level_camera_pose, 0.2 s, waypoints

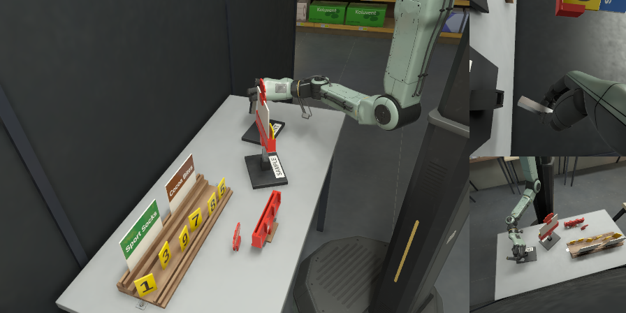R 41 697 1268, -54 47 70, -84 -39 -39, 12, tips 20 39 149, 31 70 150, 9 71 149, -14 51 67. Base. Camera 843, -4 62 79, 100 6 0
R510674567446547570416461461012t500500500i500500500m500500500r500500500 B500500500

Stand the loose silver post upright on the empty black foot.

R511673564440544567420470448000t506530489i497485494m499487493
